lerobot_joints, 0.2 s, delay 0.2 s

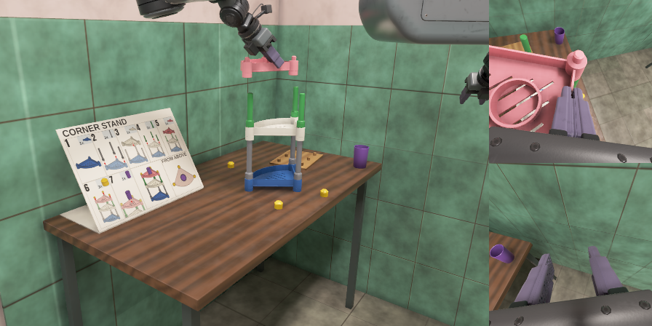R joints 83 75 -114 111 -14 -45 -67, 563 -432 1039, 76 -20 -61, -26 -97 0, 48. L joints 66 60 -62 99 -58 13 -119, 564 215 1152, 30 -66 -69, -91 -41 0, 2. Torso joints 622. Base. Camera -702 424 1245, 95 -8 -31, -8 -100 1
{"right_j1.pos": 82.9, "right_j2.pos": 74.9, "right_j3.pos": -114.1, "right_j4.pos": 111.0, "right_j5.pos": -13.5, "right_j6.pos": -45.1, "right_j7.pos": -66.7, "right_grip.pos": 51, "left_j1.pos": 65.7, "left_j2.pos": 60.3, "left_j3.pos": -61.6, "left_j4.pos": 99.1, "left_j5.pos": -58.5, "left_j6.pos": 12.6, "left_j7.pos": -118.6, "left_grip.pos": 3, "t1.pos": 621.9, "forward.pos": 0.0, "left.pos": 0.0, "turn_left.pos": 0.0}

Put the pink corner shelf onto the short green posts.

{"right_j1.pos": 82.9, "right_j2.pos": 74.9, "right_j3.pos": -114.1, "right_j4.pos": 111.0, "right_j5.pos": -13.6, "right_j6.pos": -45.0, "right_j7.pos": -66.7, "right_grip.pos": 51, "left_j1.pos": 73.5, "left_j2.pos": 48.2, "left_j3.pos": -69.0, "left_j4.pos": 79.3, "left_j5.pos": -68.1, "left_j6.pos": 24.4, "left_j7.pos": -140.2, "left_grip.pos": 0, "t1.pos": 622.0, "forward.pos": 0.0, "left.pos": 0.0, "turn_left.pos": 0.0}
